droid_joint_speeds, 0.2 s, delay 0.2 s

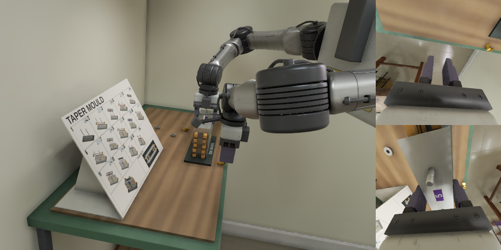R joints 68 76 -94 127 70 -74 -14, 356 -354 140, 0 -1 -100, -93 36 0, 56. L joints 85 10 -109 111 77 -73 82, 374 -39 152, 2 -1 -100, -36 -93 0, 23. Torso joints 405. Base. Camera 658 657 542, -21 -90 -38, -98 19 8

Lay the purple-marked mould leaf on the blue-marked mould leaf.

[0.01, 0.01, 0.00, 0.00, 0.01, 0.00, -0.01, 0.24, 0.00, -0.01, 0.00, -0.01, 0.00, 0.00, 0.00, 0.76, -0.001, 0.000, 0.000, 0.00]
